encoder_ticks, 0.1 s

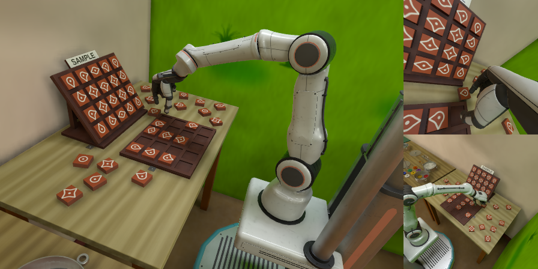R joints 18 8 107 -32 34 22, 644 -215 74, 2 -6 -100, 84 -54 5, 36, tips 21 27 177, 22 106 178, 8 62 106, -14 57 94, -30 56 85. Torso joints 327. Base. Camera 229 711 602, 19 -82 -55, -94 -31 14
2250,2137,3260,1685,2432,2300,36,21,27,177,22,106,178,8,62,106,-14,57,94,-30,56,85,327,0,0,2048

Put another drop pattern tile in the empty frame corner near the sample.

2222,2163,3228,1554,2504,2474,36,21,27,177,22,106,178,8,62,106,-14,57,94,-30,56,84,327,0,0,2048
